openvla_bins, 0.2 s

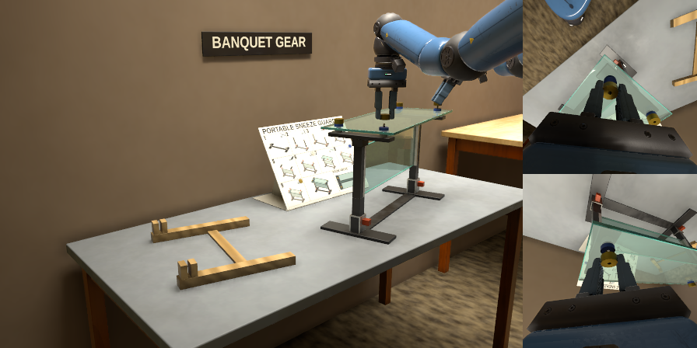R 615 -259 1641, -48 83 28, -11 26 -96, 26. L 333 -161 1269, 2 97 25, -99 -1 12, 25. Base. Camera 532, -2 -97 -25

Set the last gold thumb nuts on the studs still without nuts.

128 132 129 128 128 128 1 128 130 129 128 128 128 1 128 128 128
